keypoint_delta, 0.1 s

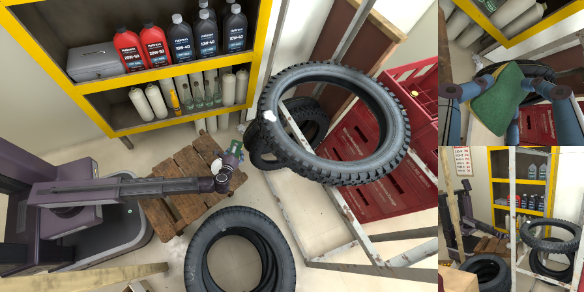R 69 985 497, 29 39 88, 88 -46 -9, 46, tips 0 -37 147, 22 12 147, -26 19 148. Camera 1553, -2 89 46, 100 2 0

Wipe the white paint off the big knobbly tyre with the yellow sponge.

R500471499514489501486503503t500504499i500500500m504493499
